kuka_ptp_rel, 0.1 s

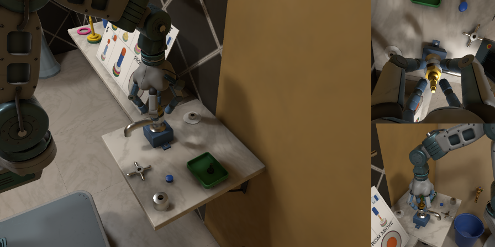R joints 54 -64 13 116 0 52 -140, 491 -72 120, -1 0 -100, -87 49 1, 46, tips 0 -33 157, 32 0 157, 0 33 157, -32 0 157. Torso joints 503. Camera 245 -700 705, 34 63 -69, 88 -47 1

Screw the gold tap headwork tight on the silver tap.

GRIP(27.4)
SET_thumb({thumb_x 0.0, thumb_y 6.0, thumb_z 0.0})
SET_index({index_x -6.0, index_y 0.0, index_z 0.0})
SET_middle({middle_x 0.0, middle_y -6.0, middle_z 0.0})
SET_ring({ring_x 6.0, ring_y 0.0, ring_z 0.0})
